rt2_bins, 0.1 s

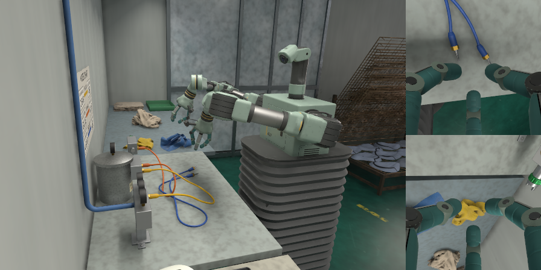R 438 -470 242, 41 -28 -87, 84 -26 48, 31, tips 0 -24 147, 20 12 147, -21 12 147. L 382 -229 166, 20 -28 -94, 54 -77 35, 32, tips 0 24 146, 21 -12 147, -21 -12 147. Base. Camera 729 1015 608, -28 -92 -29, -96 28 3

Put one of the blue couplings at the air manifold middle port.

0 128 125 127 129 128 128 198 128 128 128 128 128 128 128 128 128 128 125 127 129 128 128 199 128 128 128 128 128 128 128 128 128 129 112 128
